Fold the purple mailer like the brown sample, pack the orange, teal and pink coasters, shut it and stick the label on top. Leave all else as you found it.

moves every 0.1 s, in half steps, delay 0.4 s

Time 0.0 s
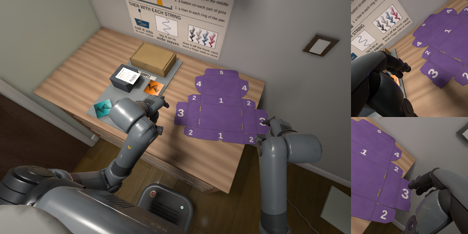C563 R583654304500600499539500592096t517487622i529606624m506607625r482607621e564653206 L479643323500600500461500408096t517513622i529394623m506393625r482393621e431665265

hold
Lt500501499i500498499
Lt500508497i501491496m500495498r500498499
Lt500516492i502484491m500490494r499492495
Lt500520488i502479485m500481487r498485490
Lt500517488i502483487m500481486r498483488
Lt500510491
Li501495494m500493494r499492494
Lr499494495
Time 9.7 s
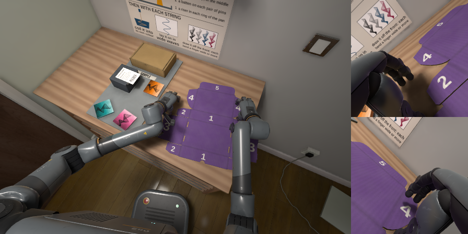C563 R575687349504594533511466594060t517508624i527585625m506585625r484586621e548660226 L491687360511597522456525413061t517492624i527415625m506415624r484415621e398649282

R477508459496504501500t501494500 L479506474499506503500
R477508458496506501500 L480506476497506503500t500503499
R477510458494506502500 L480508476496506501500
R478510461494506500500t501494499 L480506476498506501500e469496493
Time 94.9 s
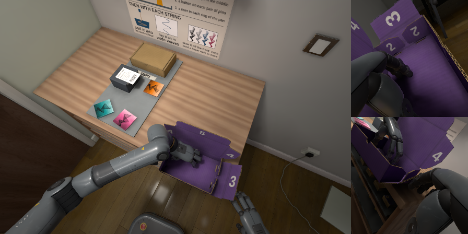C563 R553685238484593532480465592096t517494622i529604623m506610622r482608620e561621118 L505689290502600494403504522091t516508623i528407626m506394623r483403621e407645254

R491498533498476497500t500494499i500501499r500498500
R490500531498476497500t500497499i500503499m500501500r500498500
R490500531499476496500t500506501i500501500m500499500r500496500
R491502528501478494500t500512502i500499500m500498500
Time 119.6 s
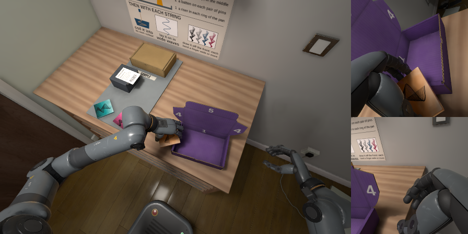C563 R583658284440570539546491588030t517524623i526570624m506570624r485570621e579626157 L490670311500600501402500483084t517504624i528404625m506403625r483404621e388645269

L583518485501524499500
L556534490501516499500
L531550493500510497500t502461499i497529500m500506500r501510501
L511560497
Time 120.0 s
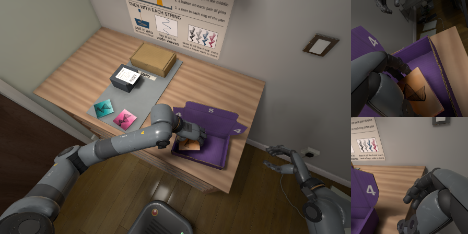C563 R584658284440570539547491588030t517524623i526570624m506570624r485570621e579626157 L513670306499600500400499507084t517504624i528404625m506403625r483404621e406644280

L501560499
L497546500
L499530499
L500518500
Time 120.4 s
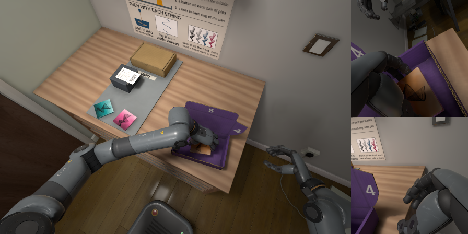C563 R584658284440570539547491588030t517524623i526570624m506570624r485570621e579626157 L524679304500600500402500518084t517504624i528404625m506403625r483404621e418644282

L500512500
hold
L497504500
hold
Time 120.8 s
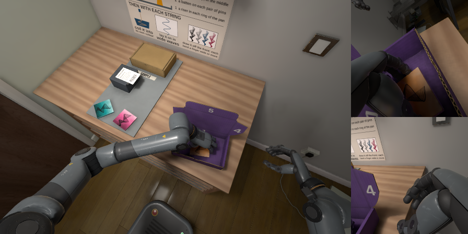C563 R584658284440570539546491588030t517524623i526570624m506570624r485570621e579626157 L524688304500600500402500518084t517505624i528405625m506404625r483405621e418647279

hold
E502500
E518499
E547498
E582497
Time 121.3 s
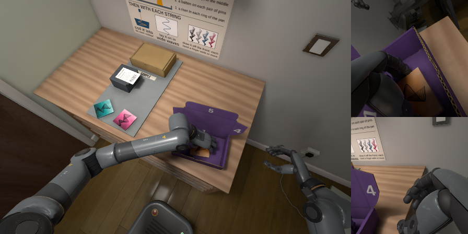C563 R583658284440570539546491588030t517524623i526570624m506570624r485570621e579626157 L524689304501600500402501518084t517505624i528405625m506404625r483405621e418647279

E610496
E624496
E620496
E598496
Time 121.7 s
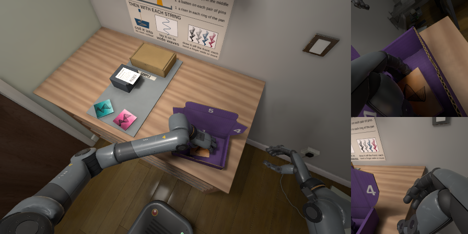C563 R583658284440570539546491588030t517524623i526570624m506570624r485570621e579626157 L524689304501600500402501518084t517505624i528405625m506404625r483405621e418647279

E563497
hold
hold
hold
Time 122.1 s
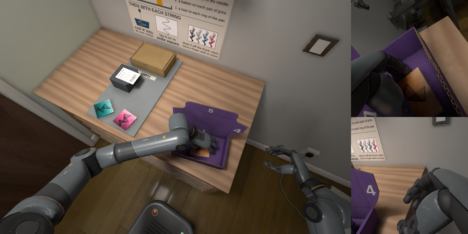C563 R583658284440570539546491588030t517524623i526570624m506570624r485570621e579626157 L524689304501600500402501518084t517505624i528405625m506404625r483405621e418647279

hold
hold
hold
L500500500500500500500
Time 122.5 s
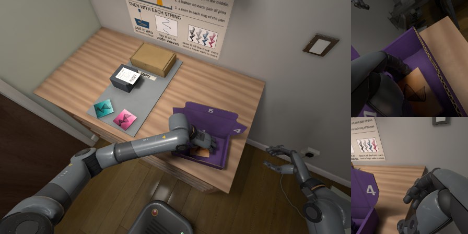C563 R583658284440570539546491588030t517524623i526570624m506570624r485570621e579626157 L524689304501600500402501518084t517505624i528405625m506404625r483405621e418647279

Lt501461499
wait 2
Lt502465500i498525500m500505500r501508501
Lt501484502i499511501m500502500r500504500
Lt501500500i500499500m500499500r500499500
Lt500501500
Lt500501500i500498500m500498500r500498500
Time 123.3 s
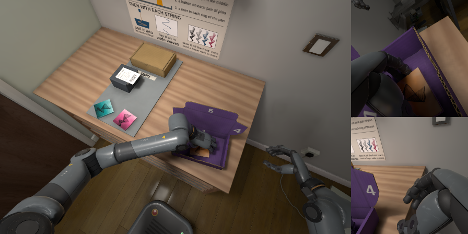C563 R584658284440570539546491588030t517524623i526570624m506570624r485570621e579626157 L524689304501600500402501518084t516505623i528405625m506404625r483405621e418648279

Lt500501500i500498500m500497500r500498500
Lt500502500i500496500m500495500r500496500
Lt500508497i501491498m500488499r499492500
Lt501506498m500490499r499492499
Lt501503499m500494500r499493499
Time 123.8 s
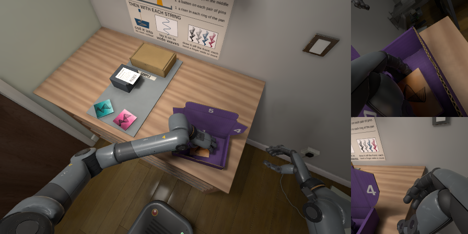C563 R583658284440570539546491588030t517524623i526570624m506570624r485570621e579626157 L524689304501600500402501518089t516508623i528403625m506402624r483403621e418647279

Lm500499500
Li500499500
Lr500499500
hold
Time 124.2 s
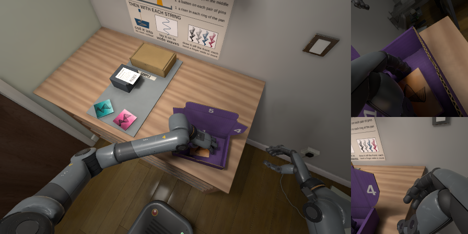C563 R584658284440570539546491588030t517524623i526570624m506570624r485570621e579626157 L524689304501600500402501518096t517515621i529394623m506391624r482395621e418647279

Lt500501499i500499499m500499499r500499500
L500474500500500502500r500499499
L498438500
L488422505500498502500t500502499i500498499r500498499
L474430507500496502500m500499500
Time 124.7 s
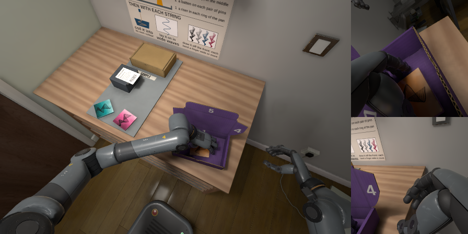C563 R584658284440570539546491588030t517524623i526570624m506570624r485570621e579626157 L524689304501600500402501518096t517514621i529393623m506392624r482392620e418647279

L449448516498494500500r500499500
L423470523498490500500
L405486530500488500500
L397494533500486500500
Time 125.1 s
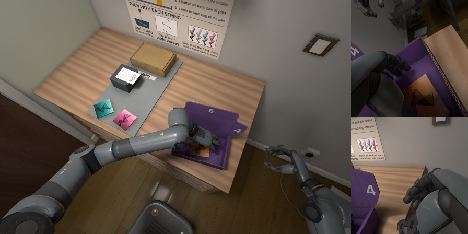C563 R584658284440570539546491588030t517524623i526570624m506570624r485570621e579626157 L523678304500600500402500518096t517515621i529391622m506391623r482391619e418645281

L393496535498486500500
L393496535498486500500
L395498535500486502500
L395498533500486502500e430484461
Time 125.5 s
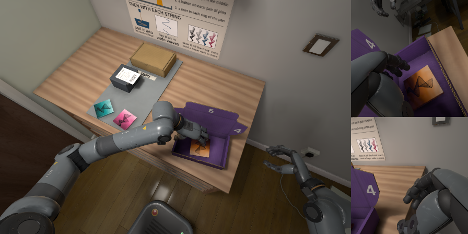C563 R584658284440570539546491588030t517524623i526570624m506570624r485570621e579626157 L508671309500600500401500511096t517516620i529391621m506390623r482390619e405643281

L393498535498486502500e436486459
L395498535498486500500
L400500536500486500500
L400500538500486502500t500501500r500499500
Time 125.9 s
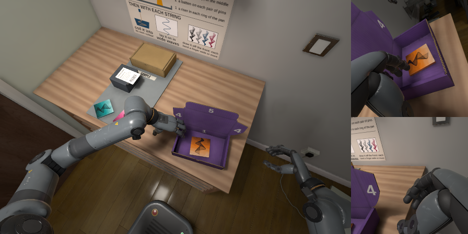C563 R583658284440570539546491588030t517524623i526570624m506570624r485570621e579626157 L486670316500600500400500500096t517516620i529391621m506390623r482390619e387639274

L404502540500486502500
L406504542500486502500m500499499
L408504546500486502500
L410506546498486502500
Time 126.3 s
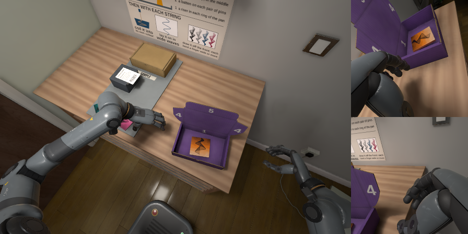C563 R583658284440570539546491588030t517524623i526570624m506570624r485570621e579626157 L463669324501600500401501490096t517516620i529391621m506390623r482390619e374636265

L414508548498488500500
L416510550500488500500
L418508552502486502500
L420510552500486502500
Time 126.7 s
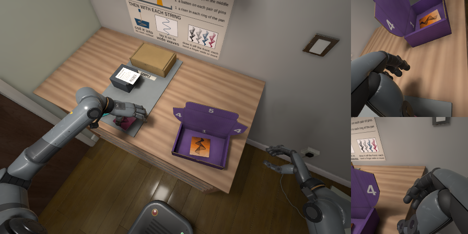C563 R583658284440570539546491588030t517524623i526570624m506570624r485570621e579626157 L443669333500600500402500480096t517517620i529391621m506389623r482389619e367633259

L420510554500488502500
L420510554500488500500i500499500r500500499
L420512554500488500500
L422512554500488502500
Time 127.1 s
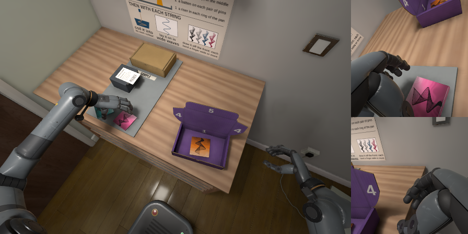C563 R583658284440570539546491588030t517524623i526570624m506570624r485570621e579626157 L424671343500600500405500470096t517517620i529391621m506389622r482389619e365632258

L446506536500492502500
L477502515
hold
hold
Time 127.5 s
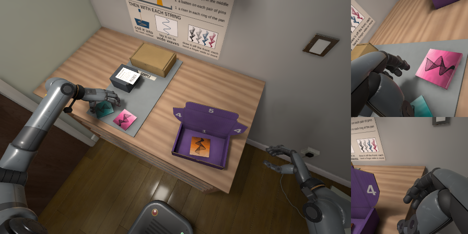C563 R583658284440570539546491588030t517524623i526570624m506570624r485570621e579626157 L407673355501600500408500462096t517517620i530390621m506389622r482389619e367630262

L502528498
L504556498500498500500
L504558498
L502542498
